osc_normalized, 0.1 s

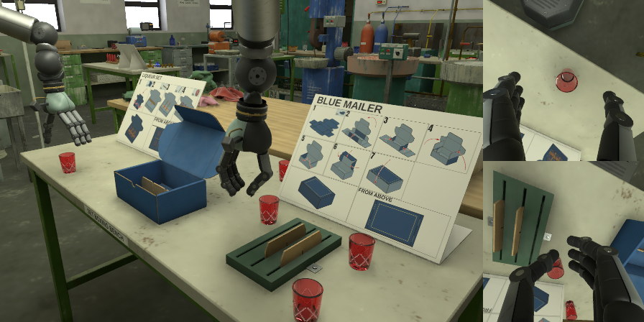R 485 -300 906, -4 10 -99, -39 92 11, 14, tips 0 -16 145, 23 15 146, 0 15 146, -23 15 146. L 374 390 888, 1 -10 -100, -41 91 -9, 126, tips 0 75 145, 23 -74 146, 0 -74 147, -23 -74 146. Base. Camera -23 -822 1220, 65 68 -33, 72 -69 -1

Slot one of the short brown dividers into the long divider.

[0.014, -0.154, -0.040, 0.000, -0.004, -0.160, 0.78, 0.000, 0.000, 0.000, 0.000, 0.000, 0.000, 0.000, 0.000, 0.000, 0.000, 0.000, 0.000, 0.000, 0.000, 0.000, 0.000, 0.000, 0.000, -1.00, 0.000, 0.000, 0.000, 0.000, 0.000, 0.000, 0.000, 0.000, 0.000, 0.000, 0.000, 0.000, 0.000, 0.000, 0.000]
